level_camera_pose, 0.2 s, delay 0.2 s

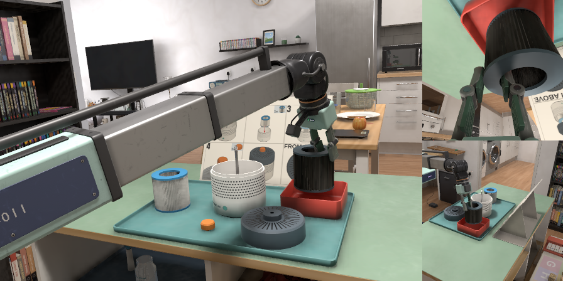R 267 247 901, 27 93 24, -67 0 74, 23. Camera 405, -2 21 98, 100 8 0
R567562475527593524433500574023

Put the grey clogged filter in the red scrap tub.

R567574475527593524433500574000
